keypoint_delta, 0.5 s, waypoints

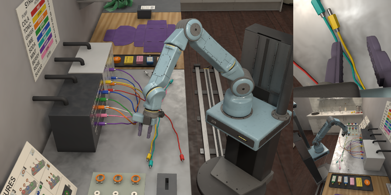R -31 1026 1146, -18 91 -39, -92 -1 40, 31. Base. Camera 1128, -2 58 81, 100 3 0

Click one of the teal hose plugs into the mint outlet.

R522539467531501505523501478 B500500500
